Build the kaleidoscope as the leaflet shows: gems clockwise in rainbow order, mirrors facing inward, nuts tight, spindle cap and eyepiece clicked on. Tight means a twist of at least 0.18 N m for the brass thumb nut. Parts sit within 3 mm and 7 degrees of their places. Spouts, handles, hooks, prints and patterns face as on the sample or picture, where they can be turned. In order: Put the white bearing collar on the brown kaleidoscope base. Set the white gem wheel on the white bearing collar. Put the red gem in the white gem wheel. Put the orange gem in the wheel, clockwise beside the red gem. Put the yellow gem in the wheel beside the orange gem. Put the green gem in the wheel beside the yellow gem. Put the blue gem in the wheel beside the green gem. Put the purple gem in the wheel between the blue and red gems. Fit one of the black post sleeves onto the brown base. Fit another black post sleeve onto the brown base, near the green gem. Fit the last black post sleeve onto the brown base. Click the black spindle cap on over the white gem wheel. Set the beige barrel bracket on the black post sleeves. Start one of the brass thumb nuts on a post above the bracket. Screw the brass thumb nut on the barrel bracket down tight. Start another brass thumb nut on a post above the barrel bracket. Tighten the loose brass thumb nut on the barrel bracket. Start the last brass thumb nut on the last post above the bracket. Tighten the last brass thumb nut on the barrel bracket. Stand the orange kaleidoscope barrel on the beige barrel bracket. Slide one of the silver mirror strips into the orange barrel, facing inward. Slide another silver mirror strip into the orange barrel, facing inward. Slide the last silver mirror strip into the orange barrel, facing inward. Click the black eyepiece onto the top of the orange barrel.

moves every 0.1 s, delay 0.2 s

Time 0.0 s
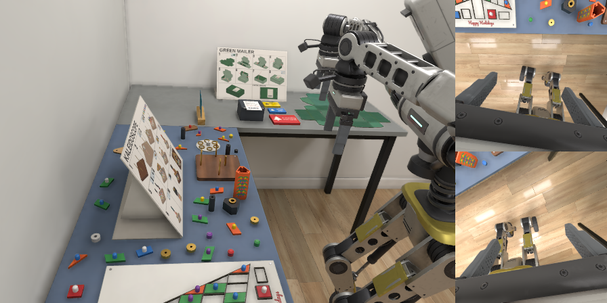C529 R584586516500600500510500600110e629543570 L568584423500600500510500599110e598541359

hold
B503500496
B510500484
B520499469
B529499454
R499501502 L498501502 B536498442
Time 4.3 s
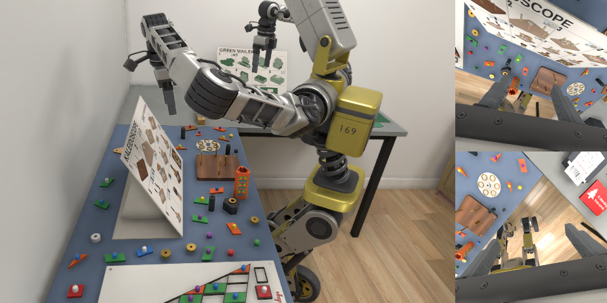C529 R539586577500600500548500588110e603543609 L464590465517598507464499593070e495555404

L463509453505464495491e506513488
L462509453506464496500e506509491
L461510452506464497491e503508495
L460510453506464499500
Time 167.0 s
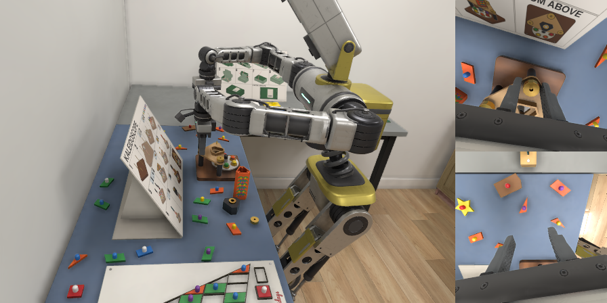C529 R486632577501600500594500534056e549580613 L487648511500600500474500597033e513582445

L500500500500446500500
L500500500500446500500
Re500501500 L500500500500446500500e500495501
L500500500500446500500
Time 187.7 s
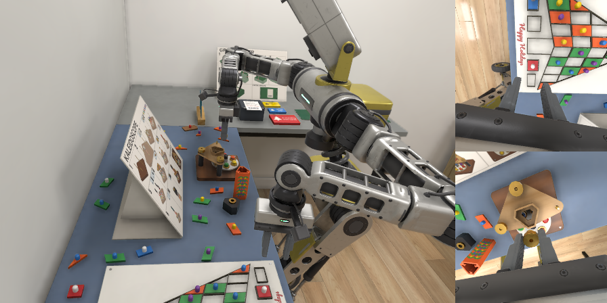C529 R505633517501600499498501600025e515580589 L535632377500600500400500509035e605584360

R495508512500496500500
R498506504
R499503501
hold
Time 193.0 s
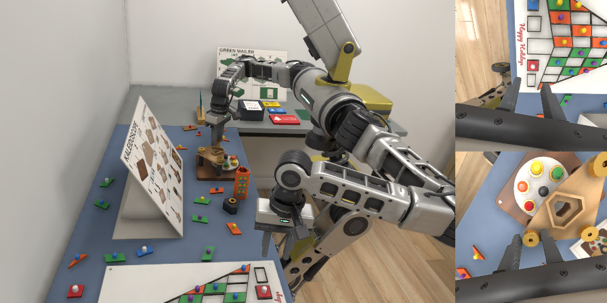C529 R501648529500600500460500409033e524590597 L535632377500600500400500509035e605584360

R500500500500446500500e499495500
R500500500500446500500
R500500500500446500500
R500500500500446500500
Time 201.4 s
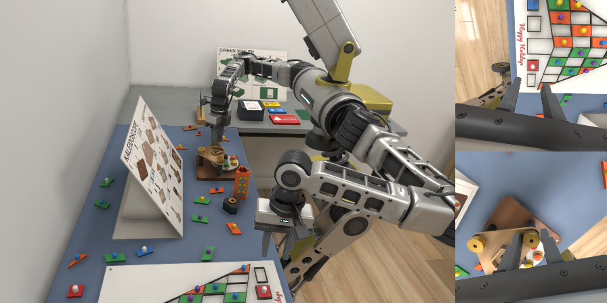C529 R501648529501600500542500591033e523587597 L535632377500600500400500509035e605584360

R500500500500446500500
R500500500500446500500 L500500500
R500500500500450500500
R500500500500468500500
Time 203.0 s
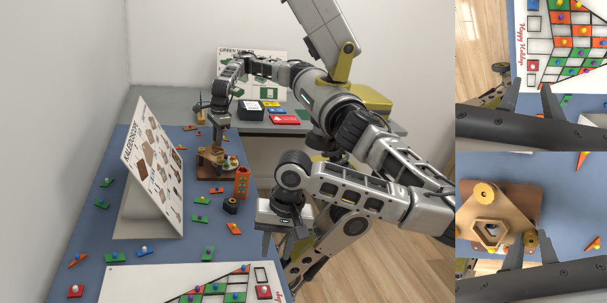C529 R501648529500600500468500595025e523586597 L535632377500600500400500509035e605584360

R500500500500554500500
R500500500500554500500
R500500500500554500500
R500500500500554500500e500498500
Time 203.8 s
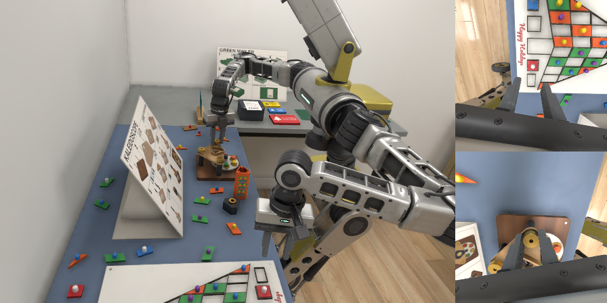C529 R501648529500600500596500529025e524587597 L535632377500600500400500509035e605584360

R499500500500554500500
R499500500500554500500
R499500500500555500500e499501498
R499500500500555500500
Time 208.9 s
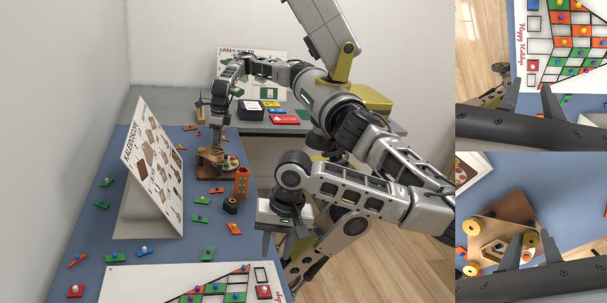C529 R501648529500600500507500600033e524587597 L535632377500600500400500509035e605584360

R500500500501454500500e498496499
R500500500501475500500
R500500500500492500500
hold
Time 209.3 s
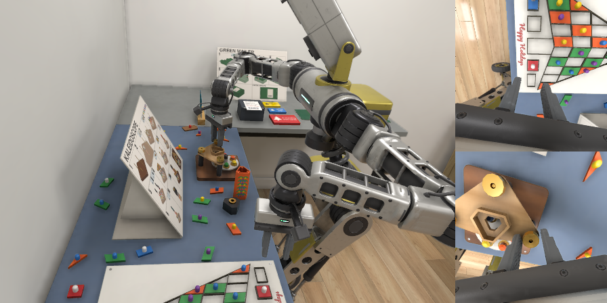C529 R501648529500600500437500577033e523586597 L535632377500600500400500509035e605584360

R500500500500500500482
hold
hold
hold
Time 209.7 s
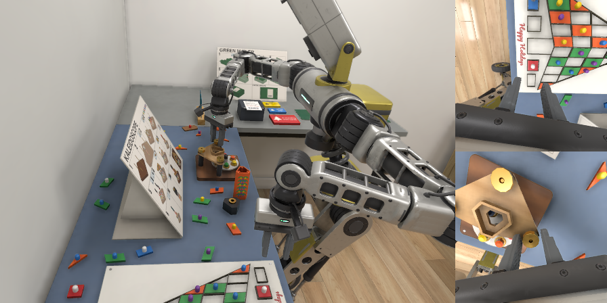C529 R501648529500600500431500573027e523586597 L535632377500600500400500509035e605584360

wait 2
R500500501500523500500
R500500501500546500500
R500500500500554500500
R500500500500555500500
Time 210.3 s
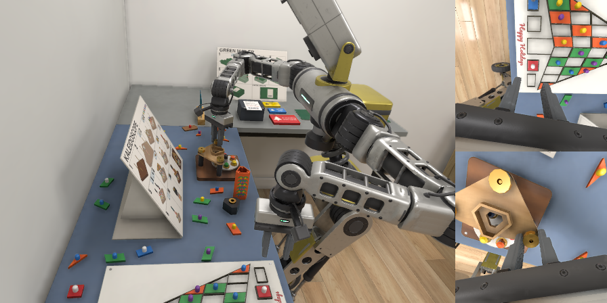C529 R501648529500600500441500581025e523586597 L535632377500600500400500509035e605584360

R500500500500555500500e500499500
R500500500500555500500
R500500500500555500500
R500500500500555500500
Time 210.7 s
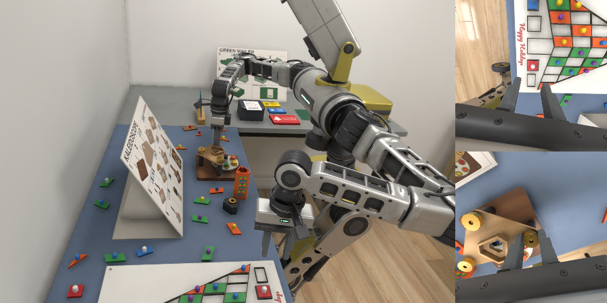C529 R501648529500600500518500598025e523587597 L535632377500600500400500509035e604584360

R500500500500555500500
R500500500500555500500
R499500500500554500500e500500500
R499500500500554500500
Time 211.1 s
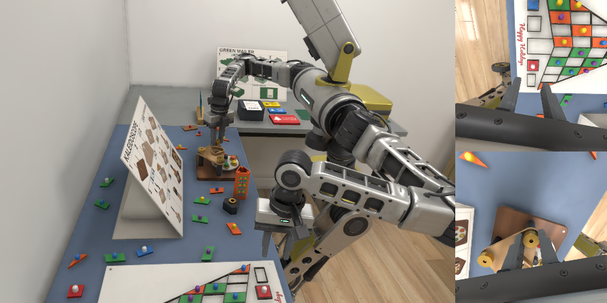C529 R501648529500600500584500554025e524588598 L535632377500600500400500509035e605584360

R499500500500555500500
R499500500500555500500
R499500500500555500500
R499500500500555500500e500501500
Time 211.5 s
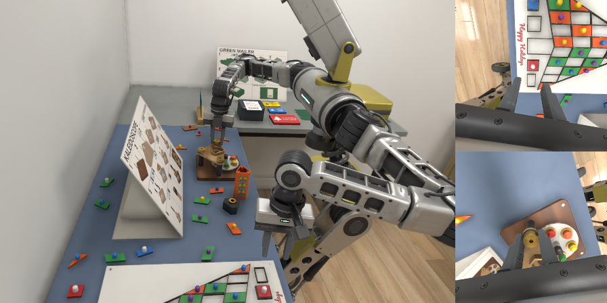C529 R501648529500600500597500476025e524589598 L535632377500600500400500509035e605584360

R499500500500555500500
R499500500500553500500
R499500500500545500500
R499500500500536500500
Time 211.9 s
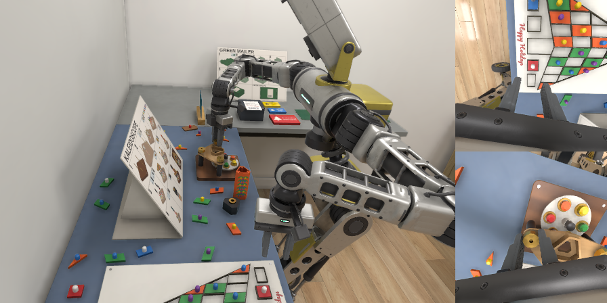C529 R501648529500600500549500413025e524590597 L535632377500600500400500509035e605584360

R499500500500531500500
R499500500500529500500e500499501
R499500500500529500500
R499500500500530500500
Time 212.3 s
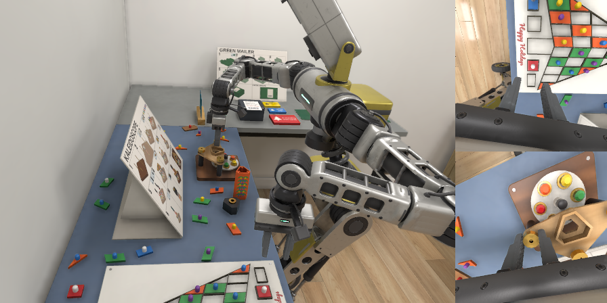C529 R501648529500600500492500400025e524592597 L535632377500600500400500509035e605584360

R499500500500530500500
R499500500500530500500
R499500500500531500500
R500500500500496500500
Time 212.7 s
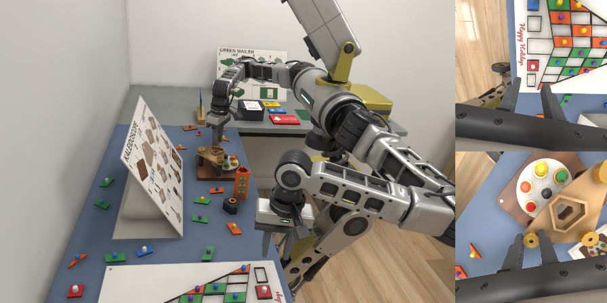C529 R501648529500600500451500413025e524592597 L535632377500600500400500509035e605584360

hold
hold
hold
hold
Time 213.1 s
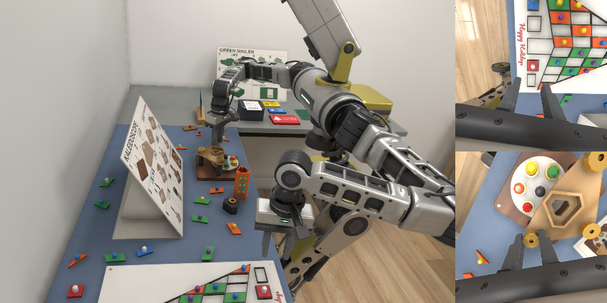C529 R501648529500600500444500417025e524592597 L535632377500600500400500509035e605584360

R500500500500503500500
R500500500500506500500
R500500500500506500500
hold
hold
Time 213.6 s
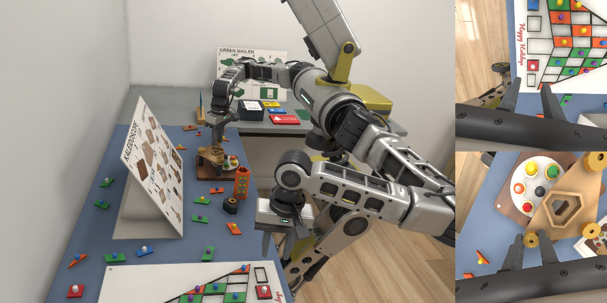C529 R501648529500600500442500419025e524592597 L535632377500600500400500509035e605584360

R500500500500502500510
hold
hold
hold
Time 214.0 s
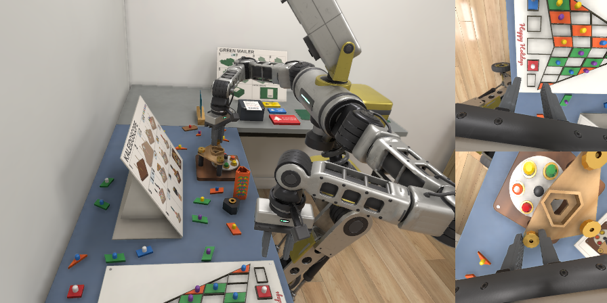C529 R501648529500600500440500420035e524592597 L535632377500600500400500509035e605584360

R500499500 L500500502500500500503
R500491500 L498500509500501500500
R499482502500498500500 L496499520500502500500
R496478511500489500500 L494499535500503500500
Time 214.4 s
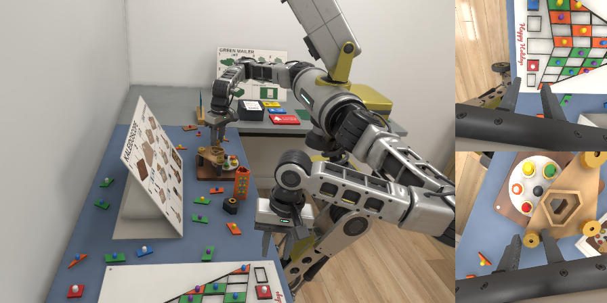C529 R501648529500600500439500420035e524592597 L535632377500600500400500509038e604584360

R493477521500478500500 L492499548500504500504
R490480530500468500500 L490499556500505500500
R489485535500462500500 L490499558500505500503
R488488537500460500500 L490498559501505500500
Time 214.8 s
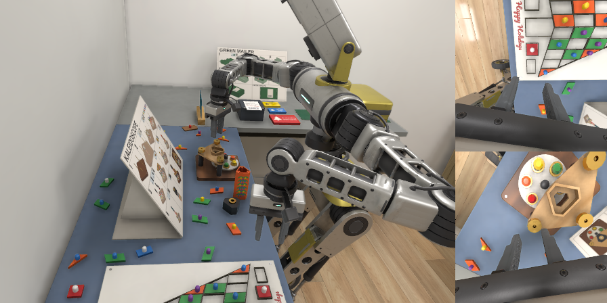C529 R499639533500600500453500411035e527588600 L533632392500600500401500514042e596582358

R488489538500459500500 L491498559501505500500e438482508
R488490538500459500500e522492513 L491499559501505500500
R488491538500459500500e520491511 L491498559500505500505
R488492537500459500500 L492498560501506500500
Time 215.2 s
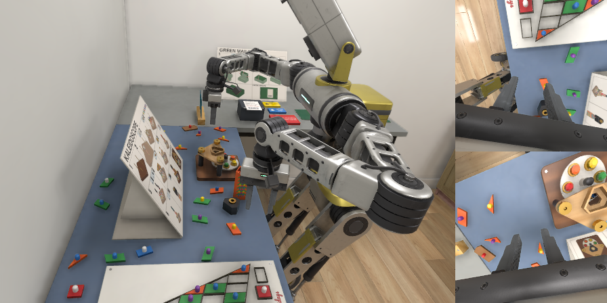C529 R495633549500600500510500400035e537585607 L529631417501600500402501521045e571576359

R488494537501460500500 L492499559501506500500
R489496535501462500500 L493500559501505500500
R490499531500466500500 L494501559501505500505
R492503522500475500500 L494503556501505501500
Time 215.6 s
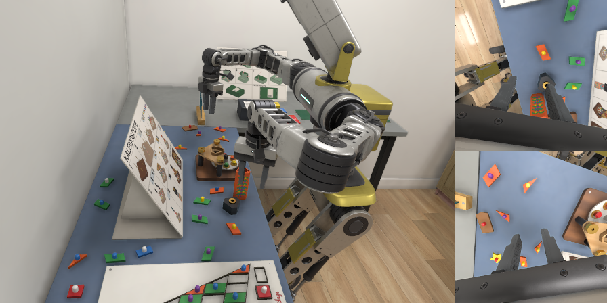C529 R490630566500600500564500423035e545582611 L526631442501600499404501530050e542568373

R495505514500484500500 L494505549501504501500
R498506507501491500500 L496507535501503500500
R499505503501496500500 L497508522
L498508510
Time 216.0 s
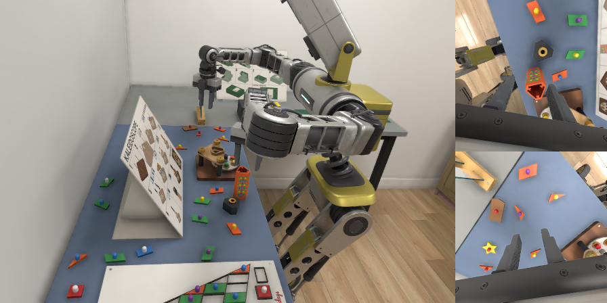C529 R486631576500600500588499453035e548582612 L524632466500600499407501536055e523567395

R500501500 L499506504
L500503501
hold
hold
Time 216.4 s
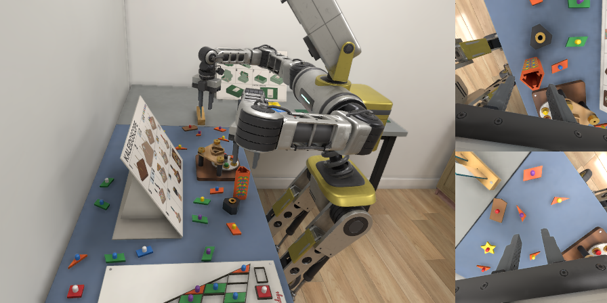C529 R486632577500600500590500456035e548582612 L524635472501600500407501537055e520569401

L499508499500502501500
L499516499500503501500
L500519499500503500500
L500517500
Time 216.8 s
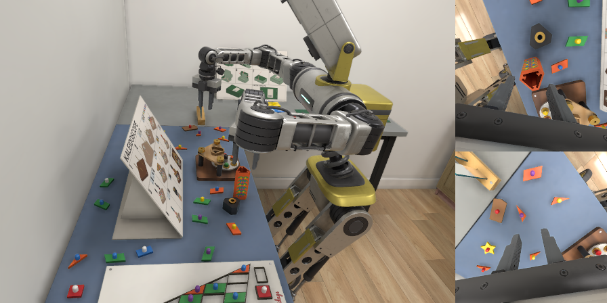C529 R486632577500600500590500456035e548582612 L523637472500600500408500538055e519570401

L500513500
L500508500
hold
L500501500
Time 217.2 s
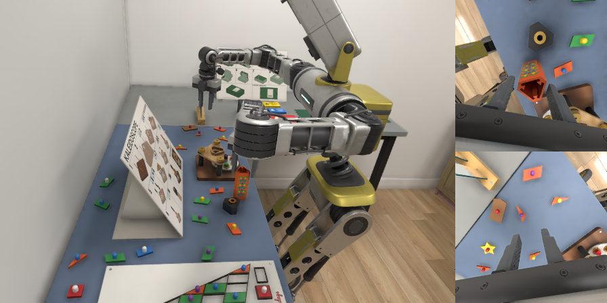C529 R486632577500600500590500456035e548582612 L523644472500600500409500541055e519574402

L500500500500500500482
hold
hold
hold
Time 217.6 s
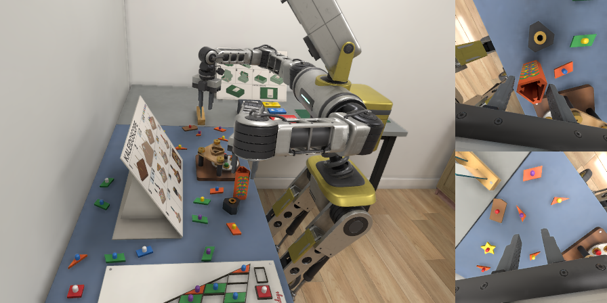C529 R486632577500600500590500456035e548582612 L523645472500600500409500541055e519575402

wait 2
L500490500
L499478501e502483501
L497465506500497500500
L492457515499494500500
